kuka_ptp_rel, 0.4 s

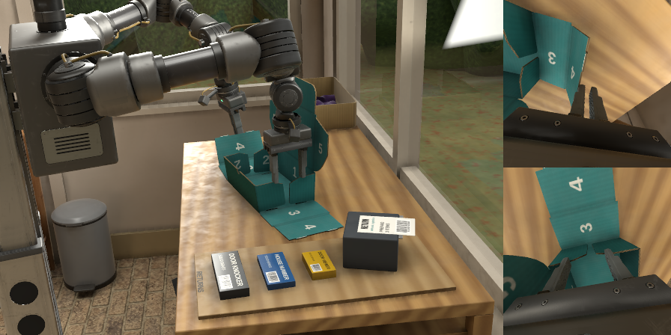R joints 100 12 -114 89 -69 10 74, 545 -113 89, 0 0 -100, -100 -5 0, 63. L joints 105 33 -120 110 -63 -5 -14, 534 251 98, 19 0 -98, -4 100 -1, 10. Torso joints 795. Base. Camera 5 -1458 697, 29 88 -37, 94 -33 -6

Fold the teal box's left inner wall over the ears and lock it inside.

R: PTP_REL {A1 0.02, A2 -0.05, A3 -0.01, A4 -0.11, A5 -0.02, A6 0.08, A7 -0.06}
R: GRIP(64.6)
L: PTP_REL {A1 -1.13, A2 5.11, A3 4.84, A4 6.78, A5 7.17, A6 -6.82, A7 2.70}
L: GRIP(41.7)
